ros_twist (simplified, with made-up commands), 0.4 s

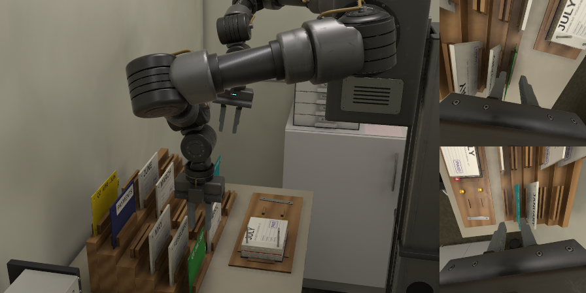R 417 -202 258, 13 8 -99, 97 18 14, 28. L 407 158 147, 0 0 -100, -100 -1 0, 28. Base. Camera 101 1290 830, 21 -90 -38, -98 -22 0

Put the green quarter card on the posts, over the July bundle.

right_twist: {linear: {x: 0.000, y: 0.000, z: 0.000}, angular: {x: 0.00, y: 0.00, z: 0.00}}
right_gripper: {position: 0.028}
left_twist: {linear: {x: 0.001, y: 0.003, z: -0.018}, angular: {x: 0.00, y: 0.00, z: 0.00}}
left_gripper: {position: 0.028}
cmd_vel: {linear: {x: 0.000, y: 0.000}, angular: {z: 0.000}}
